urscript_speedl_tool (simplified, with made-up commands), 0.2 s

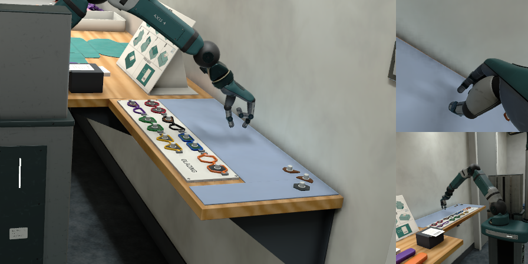R 186 605 1851, 4 100 0, 99 -4 11, 12, tips 15 27 125, 15 66 126, 6 43 74. Base. Camera 653, 4 33 94, 99 -11 0

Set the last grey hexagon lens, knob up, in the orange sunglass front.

speedl(in_tool([0.000, 0.000, 0.000, 0.00, 0.00, 0.00]), a=5)
rq_move(224)
set_thumb([0.000, 0.000, 0.000])
set_index([0.000, 0.000, 0.000])
set_middle([0.000, 0.000, 0.000])
set_base([-0.073, 0.000, 0.00])
